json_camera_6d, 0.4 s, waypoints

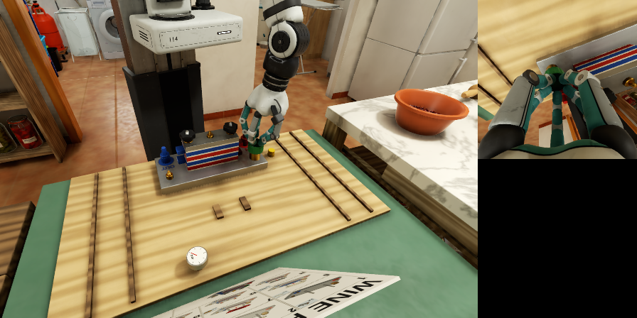R 50 -59 666, -22 75 62, -63 -59 50, 21, tips 0 -18 146, 18 -6 146, 11 16 147, -11 15 147, -18 -6 146. Base. Camera 481, 3 -78 -63
{"arm": {"position": [0.050, -0.059, 0.666], "rotation": [-0.744, 0.283, -0.605, -0.631, -0.595, 0.498], "gripper": 0.021, "thumb": [0.000, -0.018, 0.146], "index": [0.018, -0.006, 0.146], "middle": [0.011, 0.016, 0.147], "ring": [-0.011, 0.015, 0.147], "little": [-0.018, -0.006, 0.146]}, "base": [0.000, 0.000, 0.000]}

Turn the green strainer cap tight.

{"arm": {"position": [0.049, -0.056, 0.669], "rotation": [-0.883, 0.120, -0.454, -0.417, -0.646, 0.639], "gripper": 0.021, "thumb": [0.000, -0.018, 0.146], "index": [0.018, -0.006, 0.146], "middle": [0.011, 0.015, 0.147], "ring": [-0.011, 0.016, 0.147], "little": [-0.018, -0.005, 0.147]}, "base": [0.000, 0.000, 0.000]}
